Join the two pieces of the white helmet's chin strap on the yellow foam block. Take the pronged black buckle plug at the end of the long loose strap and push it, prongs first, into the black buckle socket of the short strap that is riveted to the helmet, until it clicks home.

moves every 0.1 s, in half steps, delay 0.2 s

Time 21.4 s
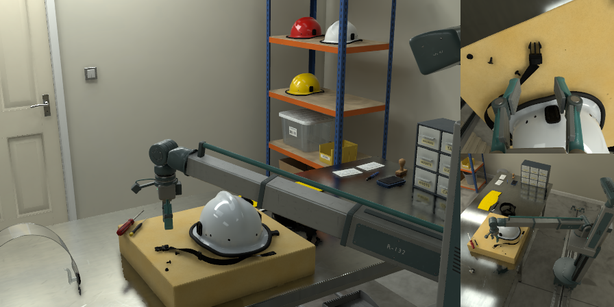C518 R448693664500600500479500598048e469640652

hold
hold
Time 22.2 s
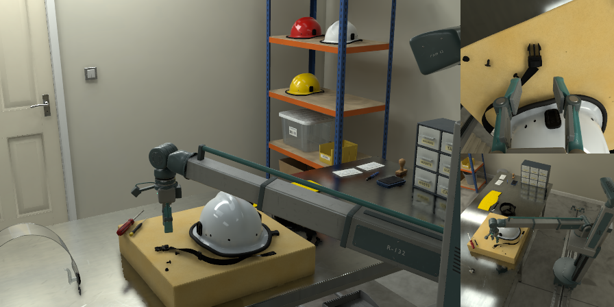C518 R447696664500600500480500598041e469643652

R493562495
R497548497
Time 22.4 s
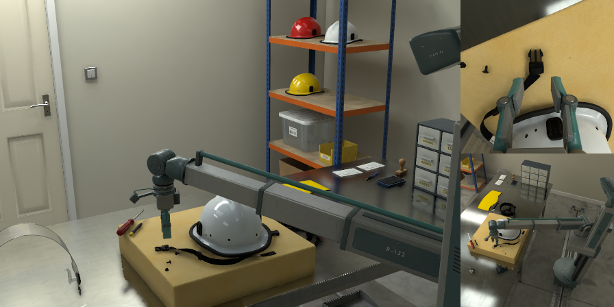C518 R446702663500600500480501598039e467648651

R500534500
R500518500
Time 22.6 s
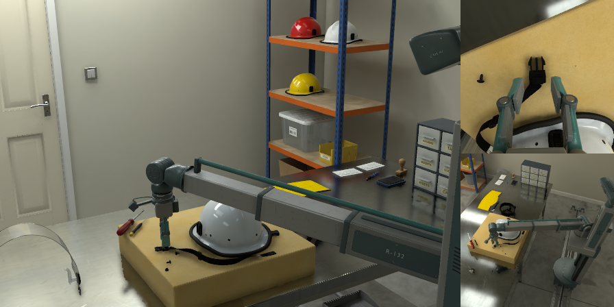C518 R445708663500600500480501598039e466654651

hold
hold
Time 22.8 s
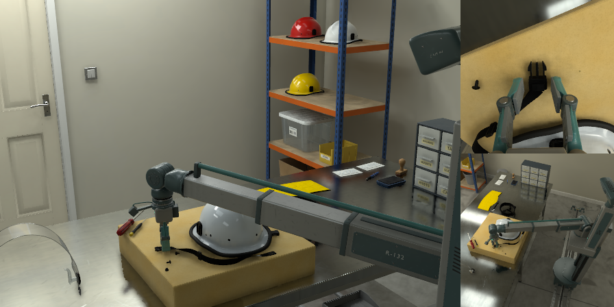C518 R445711663500600500480501598039e466657650

R500500500500498500461
hold
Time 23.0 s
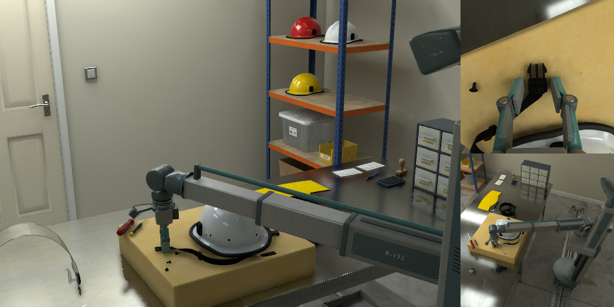C518 R445712663500600500480501598039e466658651

hold
hold
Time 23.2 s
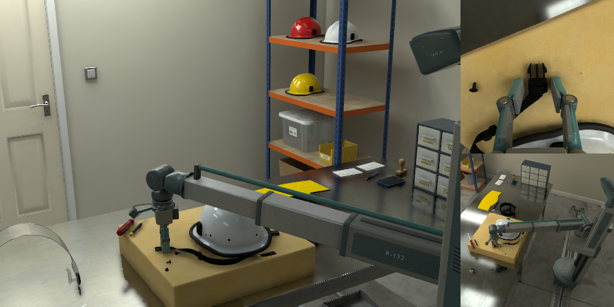C518 R445712663500600500479500598038e466658651

hold
hold
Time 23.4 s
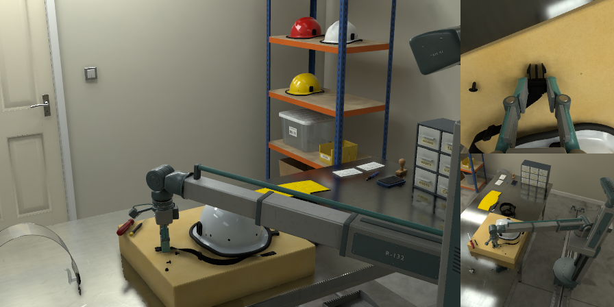C518 R445712663500600500479501598026e466658651

hold
hold
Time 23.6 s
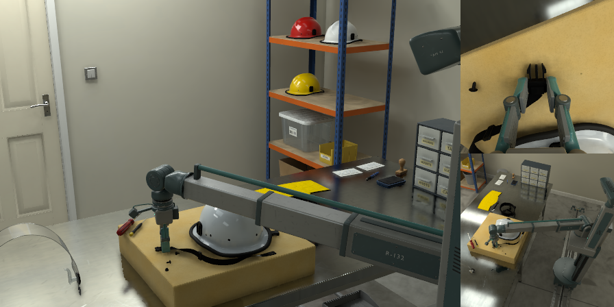C518 R445712663500600500479501598026e466658651

R501482499
R504462499501500501500
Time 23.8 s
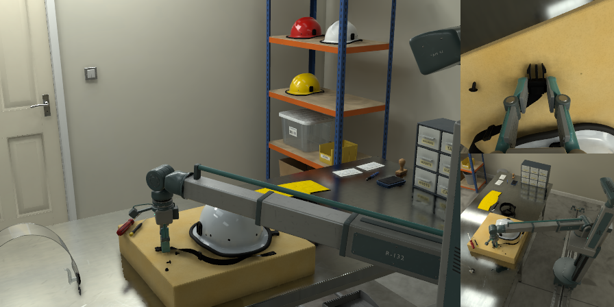C518 R445712663500600500479501598026e466658651

R510432496
R517408492
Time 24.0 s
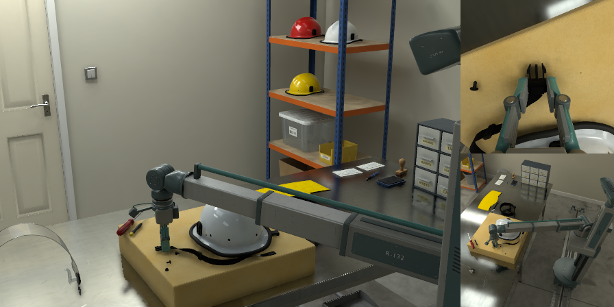C518 R445711663500600500479500598026e466657651

R529388487
R542382483
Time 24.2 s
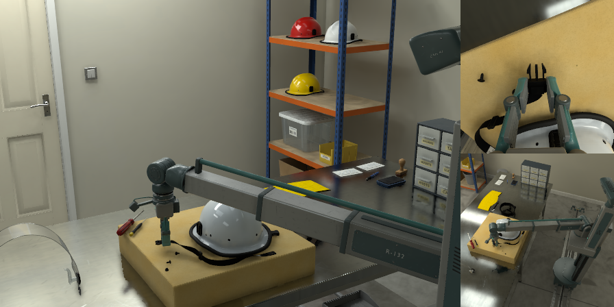C518 R446704662500600500479500598026e467652650

R555380480
R563382477
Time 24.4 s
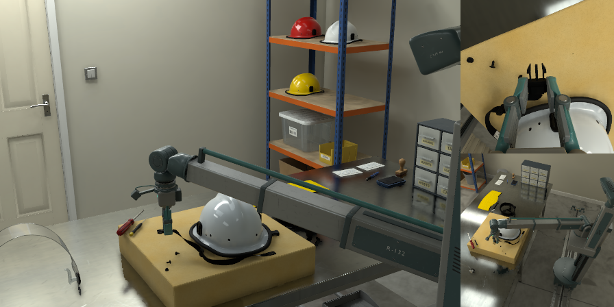C518 R449694661500600500479500598026e469644649

R570388476
R576392477
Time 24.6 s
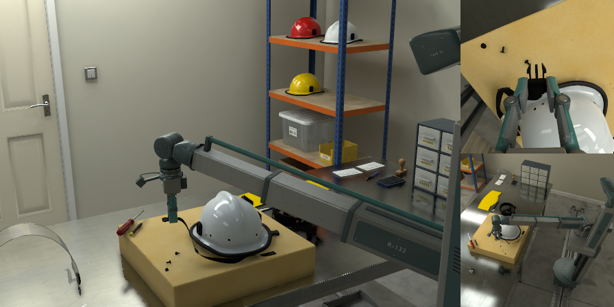C518 R454683659499600500479500598026e474634647

R583396478501498501500
R587400480503496503500
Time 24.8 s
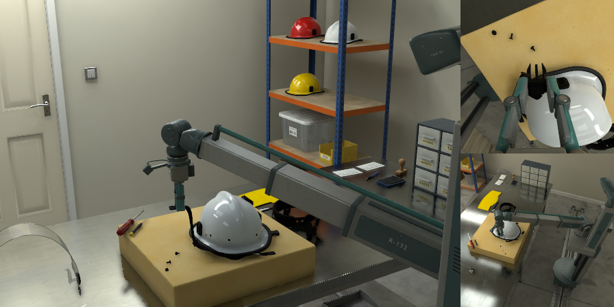C518 R460673657499600500479500598026e480625645

R593402483504496504500
R594406487507498507500
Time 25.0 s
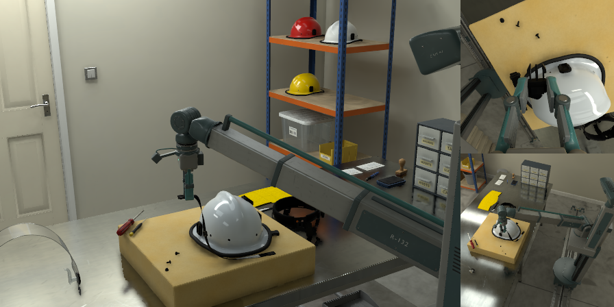C518 R468663655499600501478499598026e487616643

R598410495508498512500
R601414497509496513500
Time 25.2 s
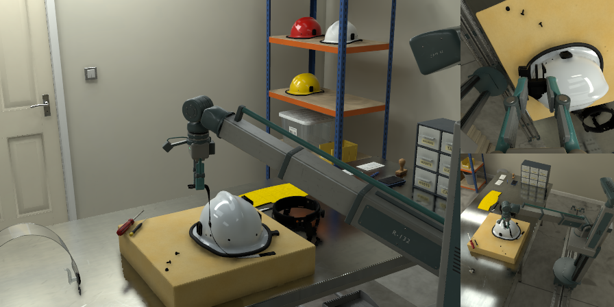C518 R476654653497600502477497597026e495609641

R606418503511496515500
R609424509512496513500
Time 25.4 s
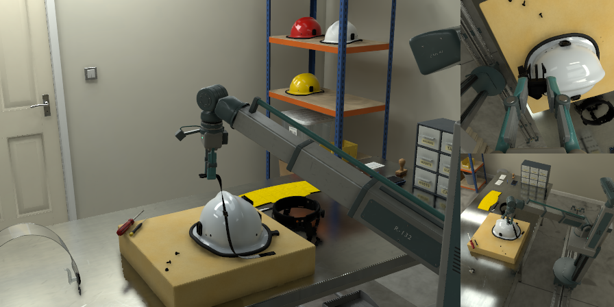C518 R485646653493600505476493597026e505602638

R614432515512496510500
R617438521512496508500
